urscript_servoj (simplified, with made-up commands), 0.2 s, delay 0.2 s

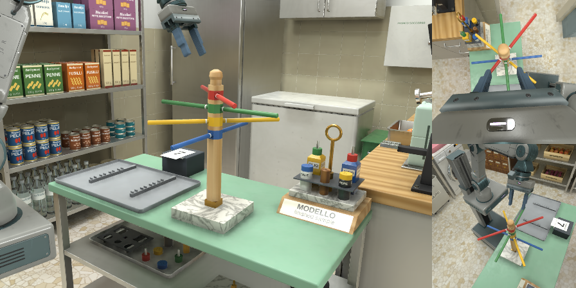R joints 3 15 -4 72 153 -83 74, 566 -153 454, 10 -48 -87, -98 -18 -2, 56. Torso joints 511. Base. Camera -143 -929 482, 69 67 -26, 70 -71 2
servoj([0.0471, 0.2694, -0.0685, 1.2619, 2.6768, -1.4505, 1.2993])
rq_move(124)
set_torso([0.511])
set_base([0.000, 0.000, 0.0000])

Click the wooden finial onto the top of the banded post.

halt
